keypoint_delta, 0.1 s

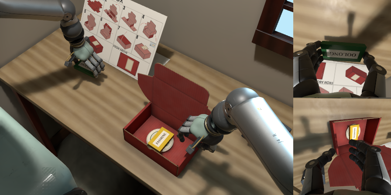R 137 815 487, -23 93 28, -75 -35 56, 35, tips 0 -27 145, 23 26 146, 0 26 147, -23 26 146. L -259 921 909, 8 99 12, -85 0 53, 105, tips 0 63 146, 23 -59 147, 0 -59 147, -23 -59 147. Base. Camera 990, -1 78 63, 100 1 0

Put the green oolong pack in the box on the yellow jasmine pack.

R555486451465488526477476516t500502500i500499500m500499500r500499500 L548496455513500492488499507t500489502i500505501m500507501r500508501 B500500500
